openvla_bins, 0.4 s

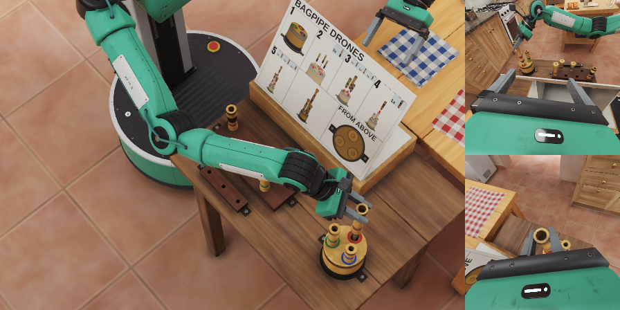R 305 134 1803, 76 47 44, -30 86 -41, 27. L 370 -251 1861, -51 86 7, -70 -46 55, 110. Camera 1952, -5 -44 -89

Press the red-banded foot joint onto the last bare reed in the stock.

128 134 139 130 129 127 39 128 128 128 128 128 128 255
